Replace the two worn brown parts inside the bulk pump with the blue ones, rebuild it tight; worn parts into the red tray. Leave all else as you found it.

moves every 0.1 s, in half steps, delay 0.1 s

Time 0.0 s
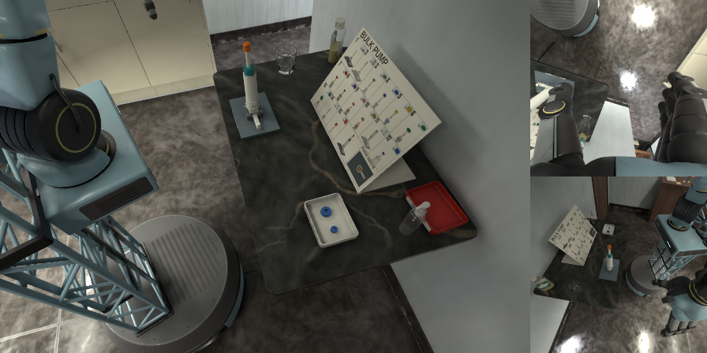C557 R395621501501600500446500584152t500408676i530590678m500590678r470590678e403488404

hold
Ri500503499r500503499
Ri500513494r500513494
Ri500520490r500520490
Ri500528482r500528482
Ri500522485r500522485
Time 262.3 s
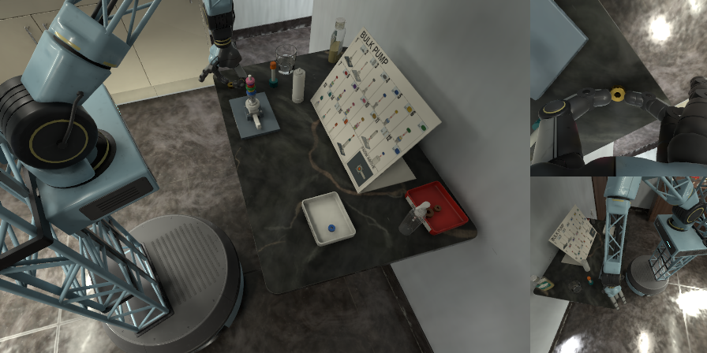C557 R455700492500600500412500548019t500476658i530616664m500519660r470616664e467536426

Rt500505498i500492505m500493497r500492505
Ri500492505m500492497r500492505
R500492500t500506498i500492505r500492505
R500478500i500492505r500492505
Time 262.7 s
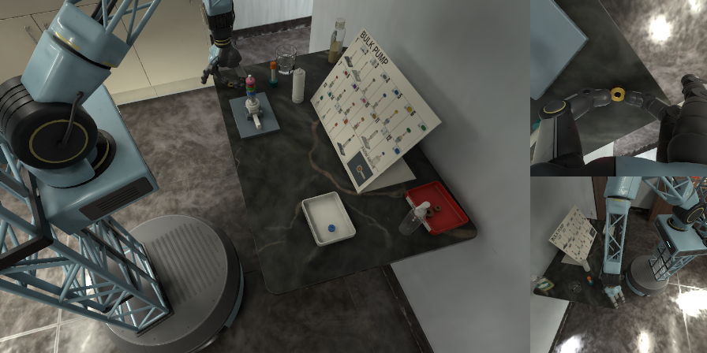C557 R455699492500600500412500548019t500477658i530606670m500519660r470607670e467535426

R505452491500490500500i500492505r500492505
R513424476500470500500i500493503r500492504
R523412462499450502500
R530416450499436502500
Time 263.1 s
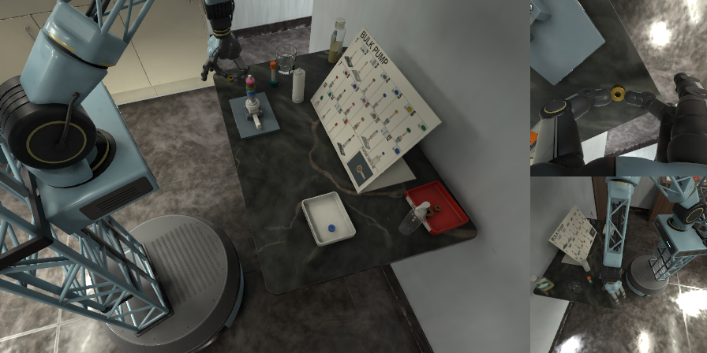C557 R458685487501600500404501528019t500477658i530597675m500519660r470598675e470526414

R534424445499428502500t500505497i500498501r500497501
R533426444499426502500
R533428444499428502500e534474400
R533430444499428502500e530478399
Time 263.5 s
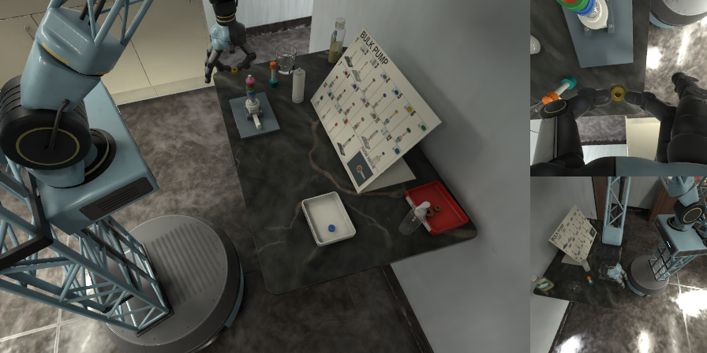C557 R465668475501600501403501474019t500477658i530595676m500519660r470595676e476518392

R532430445499430502500e523482403
R530432447499430502500
R533440447499428502500
R534450442499426502500
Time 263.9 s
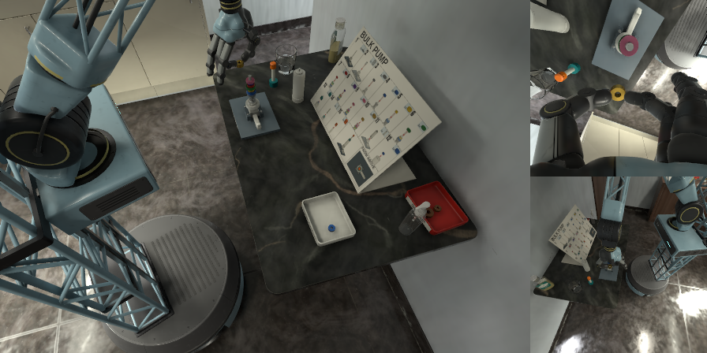C557 R471653463501600501431501428019t500477658i530595676m500519660r470595676e480514371

R534462442499426502500
R533480444499426502500
R528502453499438502500
R519520472499462502500e528530468
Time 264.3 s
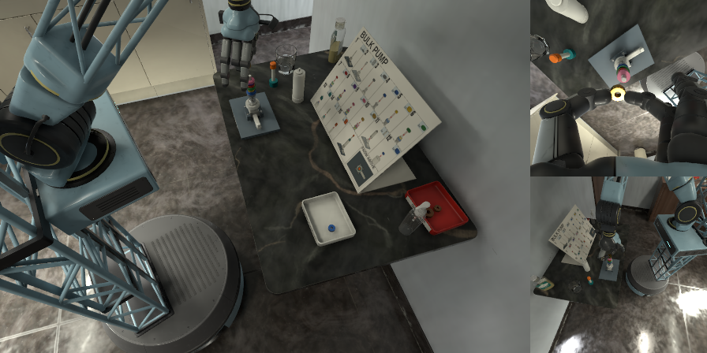C557 R478649451500600501477501403019t500477658i530595676m500519660r470595676e484517354

R508524488499484502500e521524491
Re508510499
hold
hold
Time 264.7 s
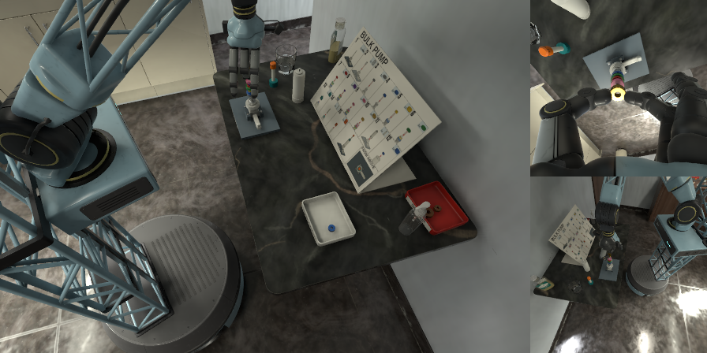C557 R479652450500600500485500401019t500477658i530595676m500519660r470595676e487520353

R500500500
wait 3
R500502500
R500504500
R500508500
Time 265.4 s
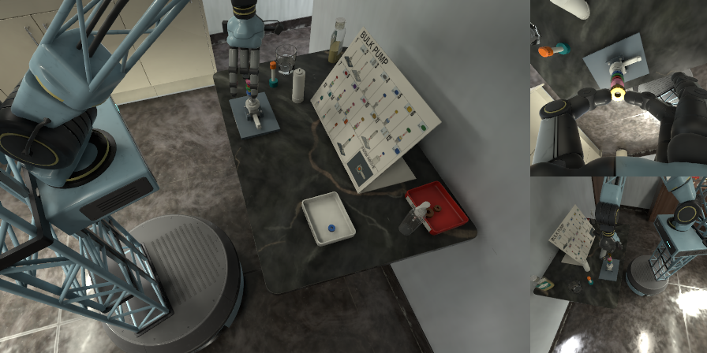C557 R479652450500600500484500401019t500477658i530595676m500519660r470595676e487520353

R499508502
R499508502
R500510500
R501510498
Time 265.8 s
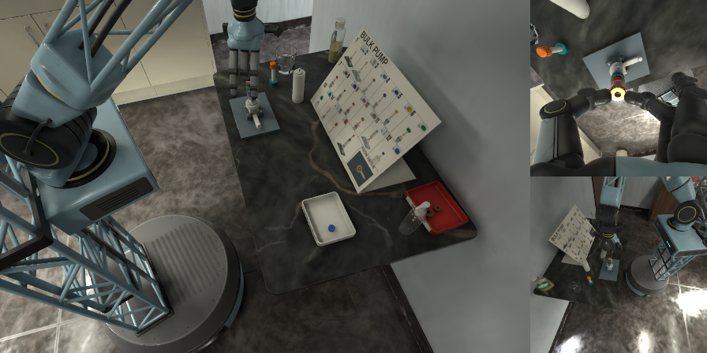C557 R479654450500600500484500401019t500477658i530595676m500519660r470595676e488521354

R501510498
R500508500
R500500500
hold
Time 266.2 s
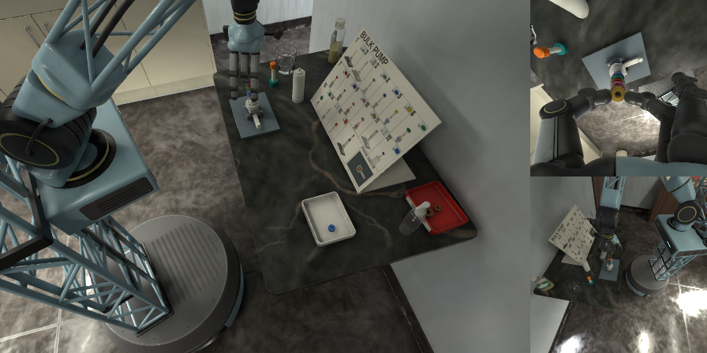C557 R479655450500600500484500401018t500477658i530595676m500519660r470595676e488521355

hold
hold
hold
hold
R500498500500536497500
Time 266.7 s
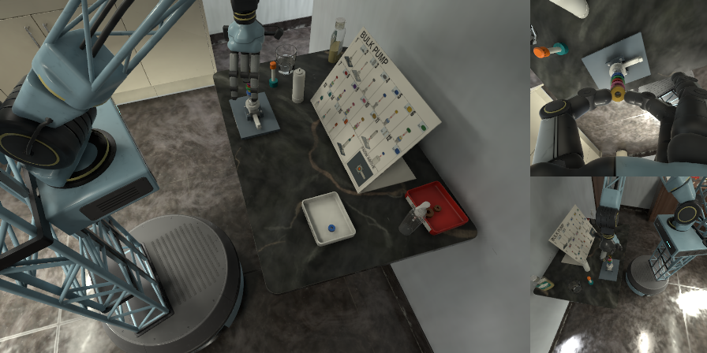C557 R479655450500600500484500401018t500477658i530595676m500519660r470595676e488521355

R500500500500572497500t500507496m500490495
R500500500498588499500
R500500500500590500500t500508496m500488495
R499500502501590498500e464466527
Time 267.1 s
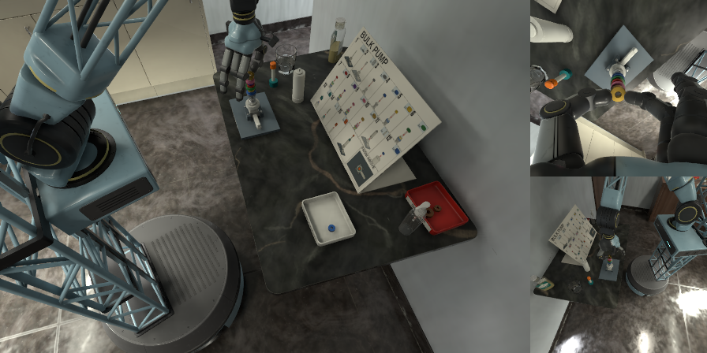C557 R479656450500600500431500428018t500478658i530595676m500519661r470595676e480513361

R499500502500592497500
R500500503500594500500
R500500503500594500500
R500498503500594500500
